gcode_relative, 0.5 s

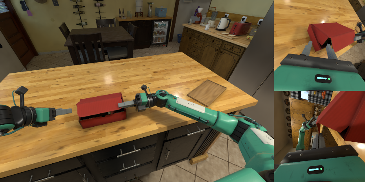R 547 -72 144, 5 100 1, 37 -1 -93, 2. L 582 179 151, 55 -59 -59, -54 -79 29, 52. Base. Head -17 39. Camera 137 -25 563, 74 -23 -63, -30 -96 0

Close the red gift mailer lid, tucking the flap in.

T1 G91 G1 X2.3 Y-0.7 Z-8.2 A-0.6 B-8.9 C0.1 S0.1
T2 G91 G1 X15.3 Y0.5 Z5.1 A-1.7 B2.2 C-8.4 S60.8
